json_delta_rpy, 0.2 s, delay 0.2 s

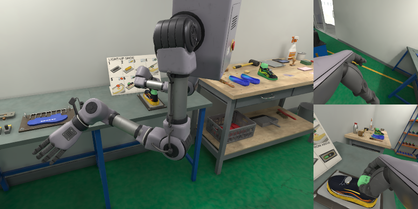R 428 -439 968, 30 -32 -90, -68 -73 3, 21, tips 15 28 124, 22 63 125, 5 66 126, -12 43 56, -28 40 51. L 452 396 1065, 72 2 -69, 7 -100 4, 96, tips 15 12 123, 26 -105 124, 5 -106 125, -16 -106 122, -40 -102 103. Base. Camera -172 797 1571, 37 -80 -47, -90 -43 1

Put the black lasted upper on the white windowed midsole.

{"right": {"position": {"x": -0.2, "y": -0.7, "z": -3.2}, "rotation": {"roll": 0.3, "pitch": 0.7, "yaw": 0.0}, "grip": 0.07}}
